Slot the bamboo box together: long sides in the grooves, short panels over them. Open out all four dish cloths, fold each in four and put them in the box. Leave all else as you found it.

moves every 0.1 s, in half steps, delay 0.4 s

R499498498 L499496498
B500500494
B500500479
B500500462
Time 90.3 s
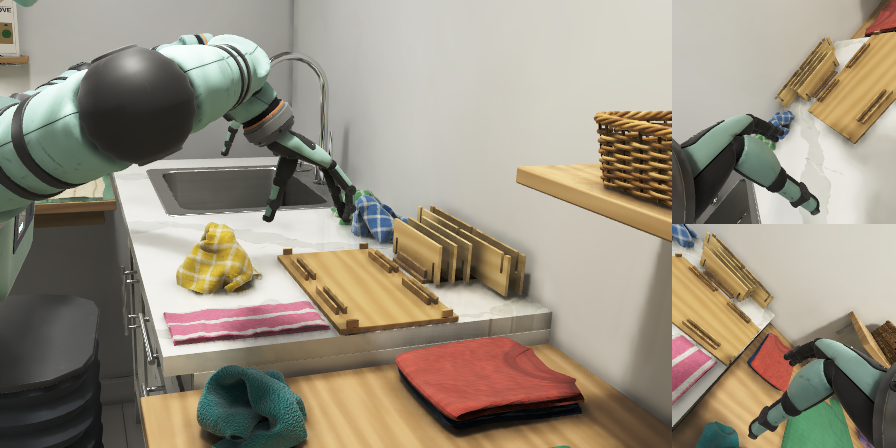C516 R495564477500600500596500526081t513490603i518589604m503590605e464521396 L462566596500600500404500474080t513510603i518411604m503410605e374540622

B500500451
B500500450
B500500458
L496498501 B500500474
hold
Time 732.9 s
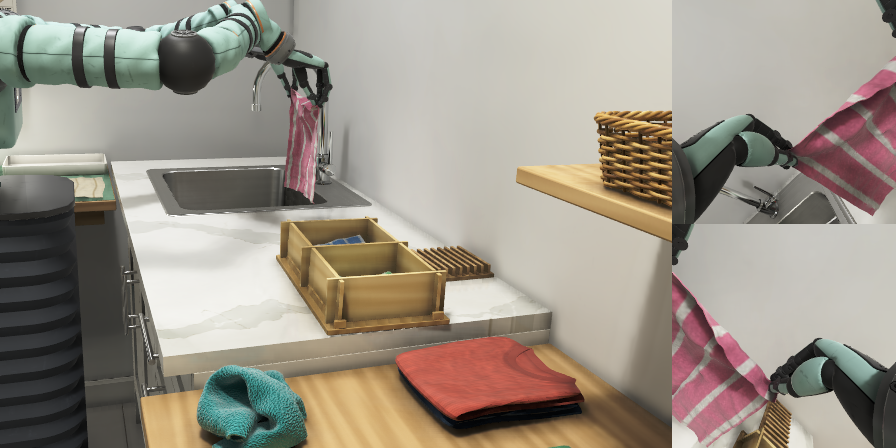C516 R493543612524597509591474533000t514534606i519544606m504540606e444520528 L475543658524597508409525467000t514463605i519454607m504461604e382522687

R508520502 L508520502
R511532505 L513532506
R515540506 L517540507
R515542506 L515542506
R511542505 L510542503
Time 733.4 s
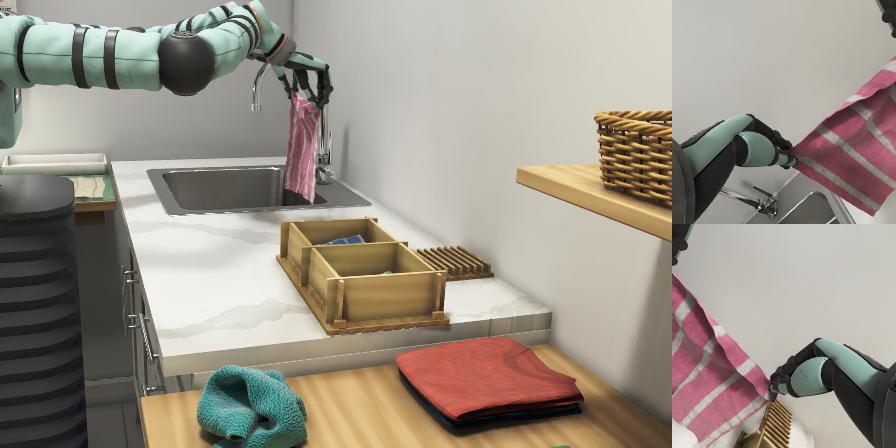C516 R494545613524597509591474533000t514534606i519544606m504540606e444522529 L476545659524597508409525467000t514463605i519454607m504461604e382524686

R496538499 L494538498
R480534490 L479534492
R469530487 L470530489e486514511
R465530485 L464530487
R465530485 L463530485
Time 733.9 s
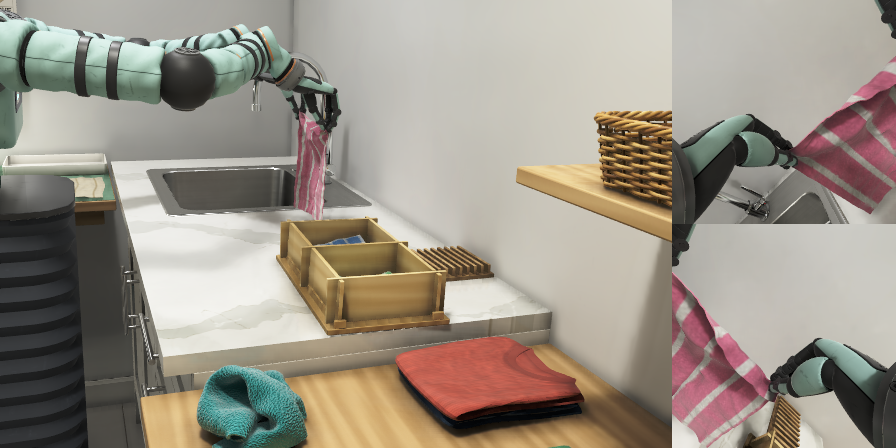C516 R497557614524597509591474534000t514534606i519544606m504540606e443528530 L480558660524597508409525467000t514463605i519454606m504461604e383530685

R465532485 L465532485
R463534485 L465534485
R463536485 L461536484
R460538486 L459536484
R459536484e495520488 L461536484
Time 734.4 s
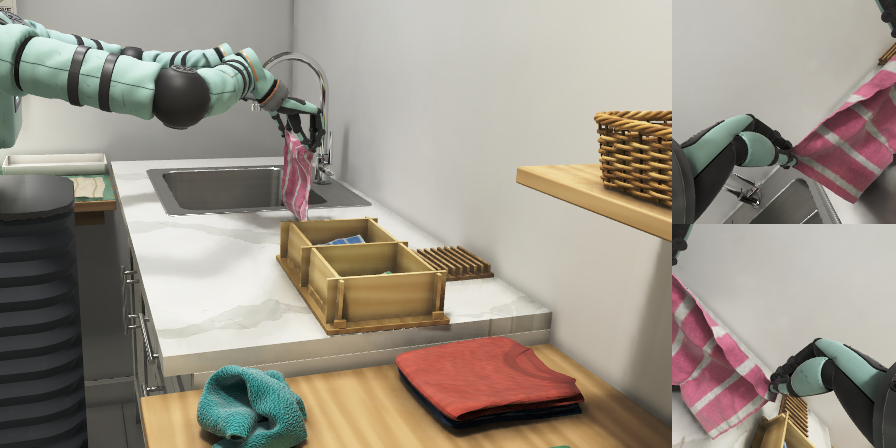C516 R488567611525596510590474533000t514534606i519544606m504540606e443535525 L471567657524597508409525467000t514463605i519454606m504461604e378535689

R459536484 L461536484
R461536484 L459536484501500498500
R461534484499500502500 L459534484501500496500
R459534484 L458534481502500494500e478524504
R457534483498502501500 L456534481504500495500
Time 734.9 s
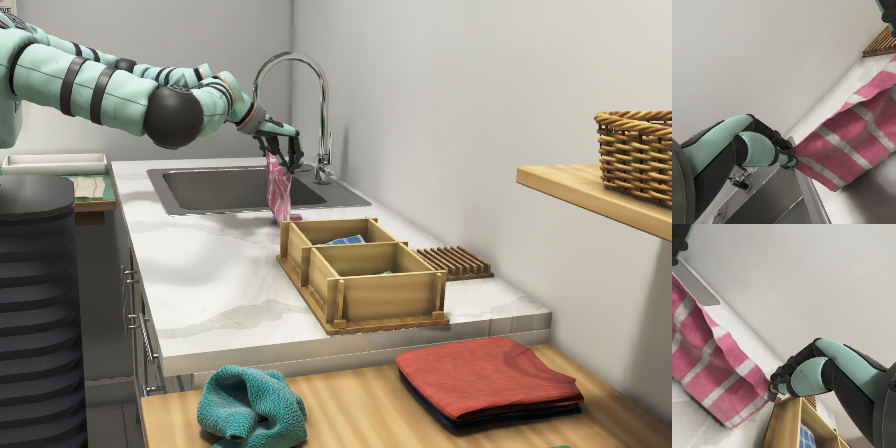C516 R477578607525596510590474533000t514534606i519544606m504540606e441542520 L460578653524597508409525467000t514463605i519454607m504461604e372543691

R457534483497500503500 L455534483504500495500
R457534483499500504500 L457534483502500492500
R457532483 L457532483502500492500
R457532483499500502500e491520489 L457534483502500492500
R459532484499500504500 L457534483504500493500e476530497
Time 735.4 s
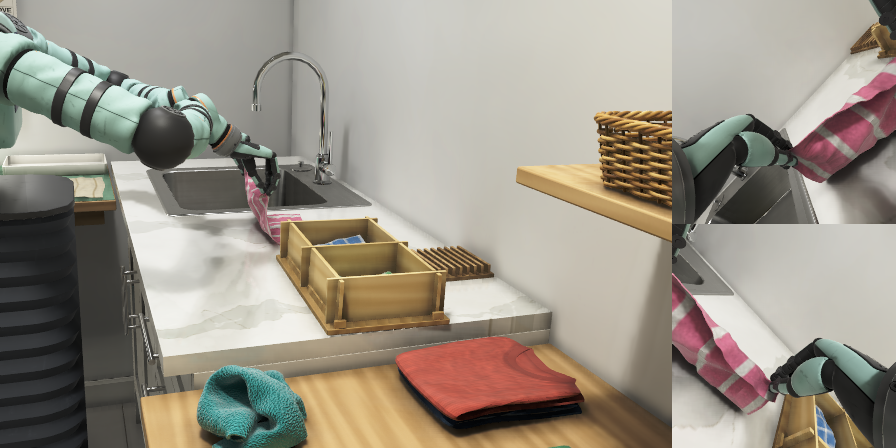C516 R466588603523597508591476534000t514534606i519544606m504540606e438549516 L449588648529595510411531467000t514463605i519454606m504461604e365551692

R459534484 L456532481504500493500e476528495
R459532484499500502500 L458532481502500494500e473528492
R459528484497500503500 L459530484502500494500e473528492
R461526484496500505500 L459526484502500494500e477524493
R465520485498500506500 L463520485
